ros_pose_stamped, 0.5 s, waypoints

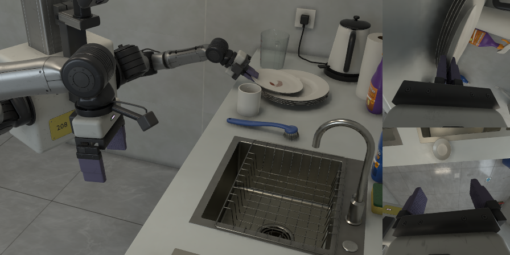R 571 -261 1124, 8 3 -100, 50 -87 1, 94. L 229 693 862, 73 44 -52, 44 28 85, 5. Base. Camera 1159 -672 1616, -58 63 -52, 73 68 1
right_pose: {position: {x: 0.5707, y: -0.2605, z: 1.1242}, orientation: {x: -0.965, y: -0.259, z: -0.041, w: 0.007}}
right_gripper: {position: 0.0940}
left_pose: {position: {x: 0.2287, y: 0.6926, z: 0.8621}, orientation: {x: 0.423, y: 0.763, z: 0.422, w: 0.245}}
left_gripper: {position: 0.0051}
base: {forward: 0.0000, left: 0.0000, turn_left: 0.000}

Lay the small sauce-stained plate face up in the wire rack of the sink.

right_pose: {position: {x: 0.5707, y: -0.2603, z: 1.1242}, orientation: {x: -0.965, y: -0.259, z: -0.041, w: 0.007}}
left_pose: {position: {x: 0.2354, y: 0.6868, z: 0.9318}, orientation: {x: 0.434, y: 0.757, z: 0.419, w: 0.250}}
left_gripper: {position: 0.0002}
base: {forward: -0.0001, left: 0.0002, turn_left: 0.000}
